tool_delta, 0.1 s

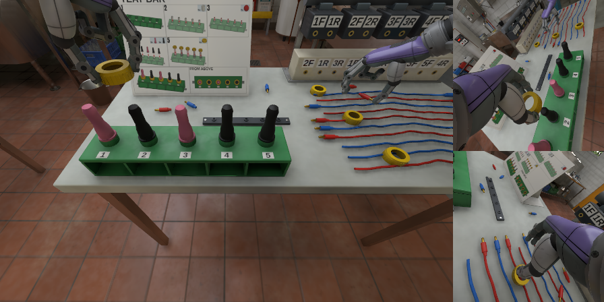R 357 260 416, 0 100 -1, -72 0 70, 59, tips 15 10 124, 24 83 125, 6 84 125, -10 41 66. L -178 130 282, 0 100 1, -71 0 -70, 44, tips 15 -16 124, 24 -74 125, 6 -76 125, -10 -43 56. Base. Head 0 50. Camera 1167, 0 77 64, 100 0 0

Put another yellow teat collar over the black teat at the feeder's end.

R464490528500499514499t500500500i500500501m500500500r500500500 L500500500500500500485t500485498i499506499m501509498r500500500 B500500500
